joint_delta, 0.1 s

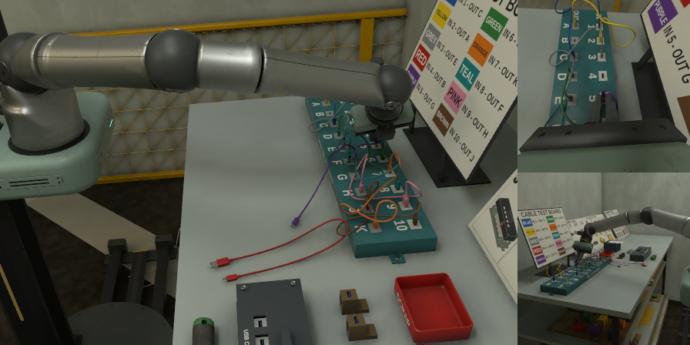R joints 40 77 61 58 -22 65 -98, 721 -51 69, 10 62 -78, 99 0 13, 6. Torso joints 564. Camera 432 -1041 656, 3 83 -55, 100 -7 -5

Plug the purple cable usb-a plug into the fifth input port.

R473512494451510547514498
